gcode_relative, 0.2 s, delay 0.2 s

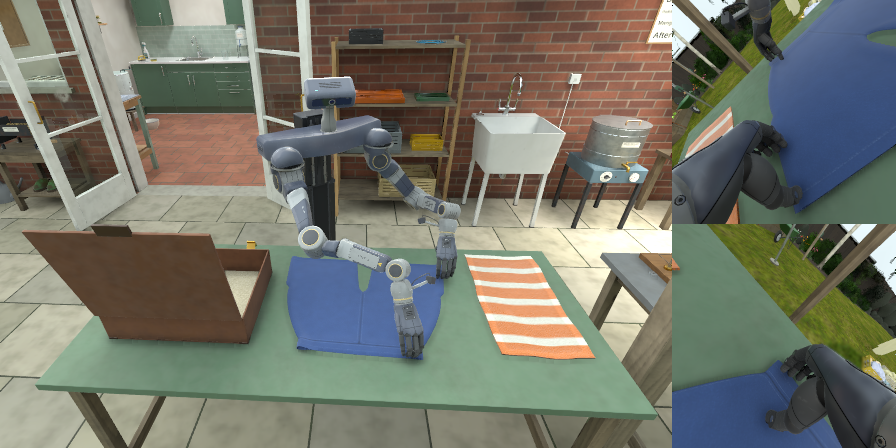R 721 -111 824, 0 0 -100, 95 -31 0, 60, tips 15 9 124, 21 84 126, 4 84 125, -12 85 122, -28 87 109. L 498 226 824, 0 0 -100, -74 67 0, 60, tips 15 -10 125, 21 -85 126, 4 -85 125, -12 -85 121, -28 -87 109. Base. Camera 1283 -702 1744, -74 43 -52, 51 86 -2

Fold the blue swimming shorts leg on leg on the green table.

T1 G91 G1 X-0.2 Y0.9 Z-1.3 A0.0 B0.0 C0.0 S59.4
T2 G91 G1 X0.3 Y-0.4 Z-0.3 A0.0 B0.0 C0.0 S60.0
